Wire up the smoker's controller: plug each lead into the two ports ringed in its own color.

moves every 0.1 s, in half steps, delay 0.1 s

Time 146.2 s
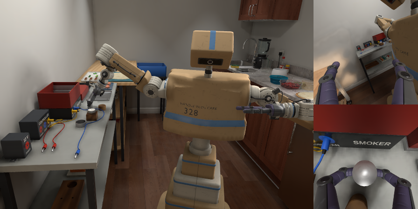C520 R395629582447585495490499599029t500475630i500520630e437544541 L590583454402507517518527595126t500575646i500426647e697610473

R502496499t500509497i500488495
R503496496
R502496490
R503496483
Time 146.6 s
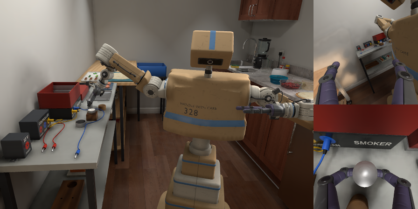C520 R395629581447585495490499599026t500477630i500519630e437544540 L589583454402507517518527595126t500575646i500426647e697610473

R502494477t500507497
R503496474
R504498471497500499500
R504498471
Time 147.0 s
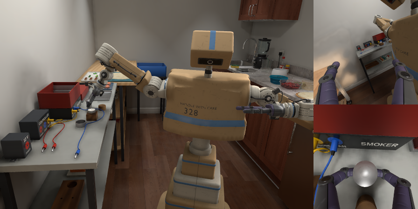C520 R395629576447585495490499599026t500477630i500519630e438542535 L589583454402507517518527595126t500575646i500426647e697610473

R504496476
R503496483
R502498490
R503498496
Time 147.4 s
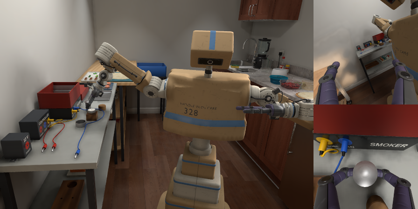C520 R396629571447585494490500599026t500477630i500519630e439541531 L590583454402507517518527595126t500575646i500426647e697610473

R502498499
hold
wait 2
Rt500504499i500494498
Rt500500501i500499500
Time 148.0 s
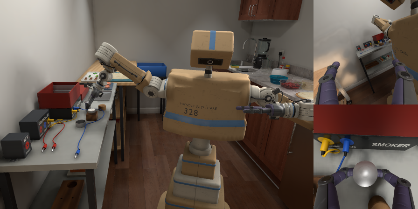C520 R396629570448585494490500599026t500477630i500519630e439541530 L590583454402507517518527595126t500575646i500426647e697610473

Rt500498500i500502500
Rt500496499i500504499
Rt500490501i500511500
Rt500489502i500513501
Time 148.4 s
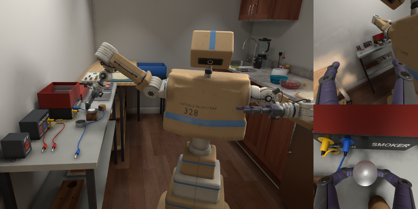C520 R396629570447585494490500599030t500475630i500522630e439541530 L590583454402507517518527595126t500575646i500426647e697610473

Rt500494501i500509502
hold
hold
R503494501
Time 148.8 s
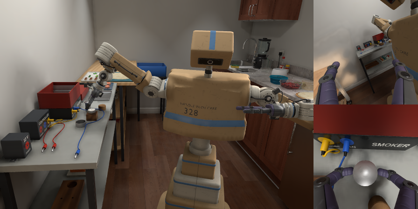C520 R396629570448585494490500599050t500466631i500533632e439541530 L590583454402507517518527595126t500575646i500426647e697610473

R505488502
R511480504
R518468505
R524456504
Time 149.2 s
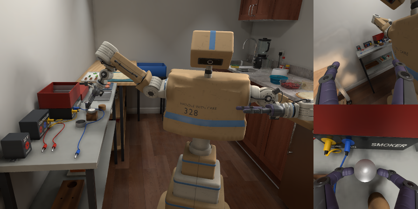C520 R397626570448585494490500599050t500466631i500533632e440540530 L589583454402507517518527595126t500575646i500426647e697610473

R529448504
R529448504e532466493
R524456504e534464497
R517470503e529472499
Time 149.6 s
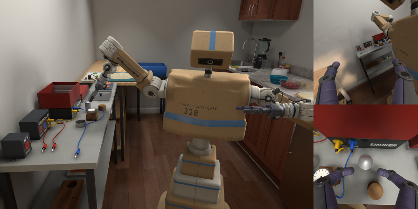C520 R403616571447585494490500599050t500466631i500533632e445534528 L590583454402507517518527595126t500575646i500426647e697610473

R509484505e516484501
R504494503e506494499
hold
R501498502
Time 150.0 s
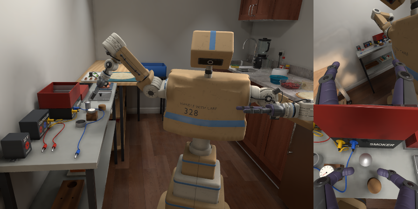C520 R405613571447585494490500599050t500466631i500533632e449530529 L590583454402507517518527595126t500575646i500426647e697610473

hold
R501498497t500512499i500488499
R503500488500496500500
R506500471501488502500t500510499
R510502451499480503500t500504499i500494499
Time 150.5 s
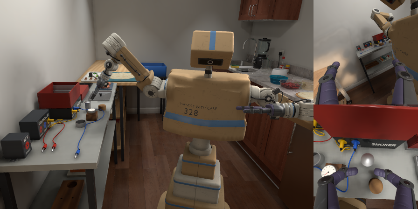C520 R405613569447585493487500599031t500476630i500524632e449530528 L590583454402507517518527595126t500575646i500426647e697610473

R512504432498472501500t500502500i500496499
R513504421498468501500
R513506416499466503500t500502500e527482478
R514506413499464503500t500502498i500493497e532478480
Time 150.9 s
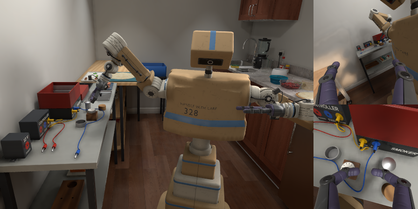C520 R407615552449584482467500594024t500479630i500519631e451529522 L590583454402507517518527595126t500575646i500426647e697610473

R515504415498466501500t500501500i500499500
R513502416498466501500i500501500
R512500414498464501500
R514500413498464501500i500502501e524492475
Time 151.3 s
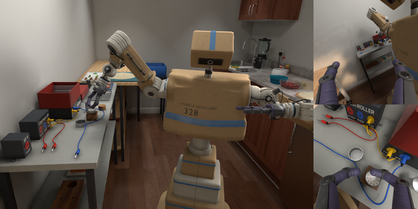C520 R410616532454583469443499582021t500480630i500518630e456527516 L590583454402507517518527595126t500575646i500426647e697610473

R514498413498466501500e530488483
R512496414496466502500e524494480
R512498414496466502500e514502473
R512498414498466501500
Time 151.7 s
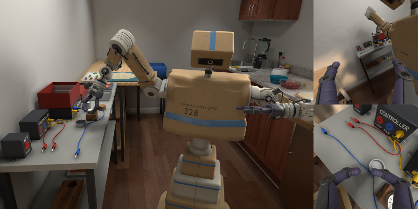C520 R413616512463582457423499564022t500480630i500519631e462525510 L590583454402507517518527595126t500575646i500426647e697610473

R512500414497464499500e512502479
R512502414496464500500e512498492
R510504415496466502500e506504486
R511510412496466502500e499514474
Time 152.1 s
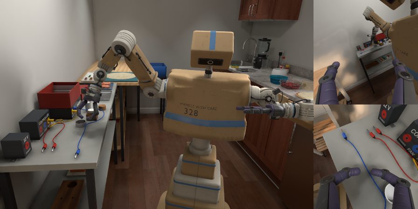C520 R415617492476582447409500541022t500480630i500519631e464526505 L590583454402507517518527595126t500575646i500426647e697610473

R512516414496466502500
R512520414498466501500
R512522414497466499500e485518487
R511522417496468500500e480516496
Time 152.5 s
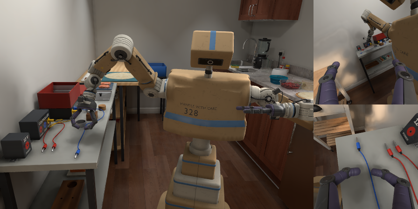C520 R418621472490581442401500516022t500480630i500519631e464530498 L590583454402507517518527595126t500575646i500426647e697610473

R508518434496474502500
R506518448498480501500
R504514467498488501500
R502508486498494501500
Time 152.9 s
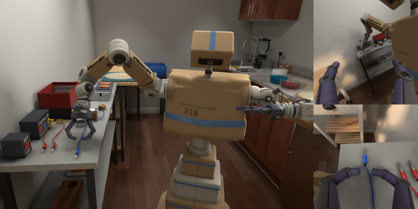C520 R420626458501580440400500498022t500480630i500519631e460535496 L590583454402507517518527595126t500575646i500426647e697610473

R501502497
hold
hold
R501504497
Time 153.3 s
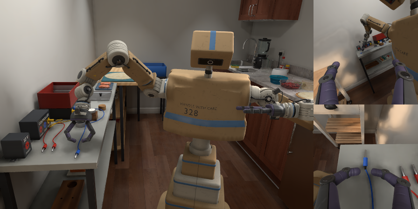C520 R420627457502580440400500496022t500480630i500519631e459536495 L590583454402507517518527595126t500575646i500426647e697610473

R502510490
R501520484
R502526481
R502526481499498498500
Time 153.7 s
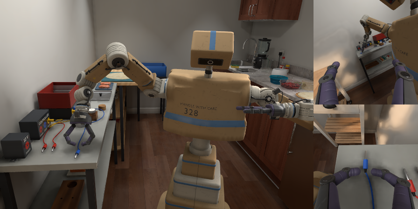C520 R420631453502580440400500496022t500480630i500519631e459538493 L590583454402507517518527595126t500575646i500426647e697610473

R502522486
R501514493
R502506499
hold
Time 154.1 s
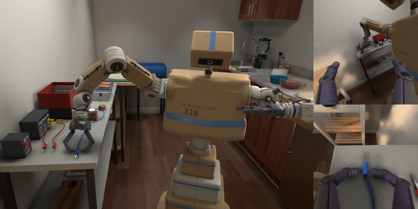C520 R421635450503580440400501495022t500480630i500519631e457542491 L590583454402507517518527595126t500575646i500426647e697610473

hold
R501498502
hold
Rt500506500i500495500
R501498502
R501500502i500495500
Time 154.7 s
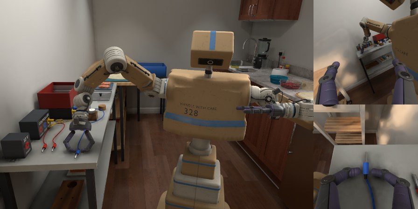C520 R421636451503580440400500495018t500483630i500517631e457542490 L590583454402507517518527595126t500575646i500426647e697610473

Rt500503500i500495500
Rt500502500i500495500
Rt500502497i500493496
Rt500512491i500479485
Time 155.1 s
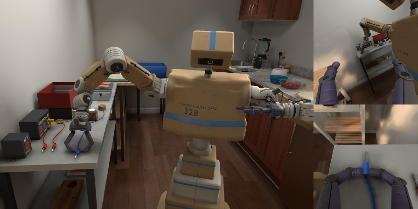C520 R421636451503580440400500495010t500486631i500513631e457543490 L590583454402507517518527595126t500575646i500426647e697610473

R501492502t500520484i500470473
R499482503t500522483i500468471
R499468507500502500500t500523482i500467470
R496456511500506500500t500522483i500467472e517470516
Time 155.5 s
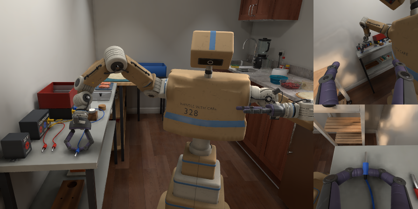C520 R420634451503580440400500496008t500487629i500512630e457542491 L590583454402507517518527595126t500575646i500426647e697610473

R491446518498512501500t500519486i500471477
R484442526500520500500t500516489i500475482
R475448532500526500500t500513492i500479487
R471454536500532500500t500511493i500482489
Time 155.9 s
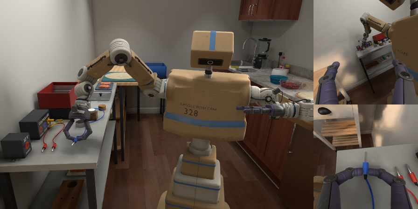C520 R418622455496580440400500507008t500487630i500512631e462534495 L590583454402507517518527595126t500575646i500426647e697610473

R470458539500534500500i500482488
R469460537500534500500t500512492i500480487
R467466538500536500500
R470476539500536500500
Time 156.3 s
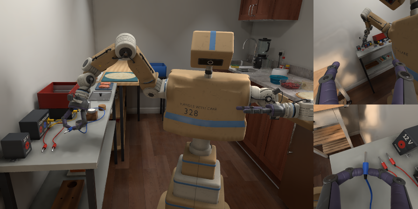C520 R410614463480580443406501533008t500487630i500512631e467528498 L590583454402507517518527595126t500575646i500426647e697610473

R469484537501534502500e516488501
R467490538501536502500e513494498
R469494537500534500500t500514491i500478485
R468498540500536500500
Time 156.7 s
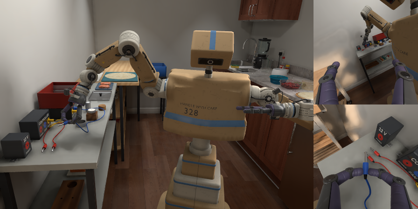C520 R403611472466580450418500557008t500487630i500512631e471526498 L590583454402507517518527595126t500575646i500426647e697610473

R466498541500536500500
R467498538500536500500
R469500537501534502500
R467502538501536502500
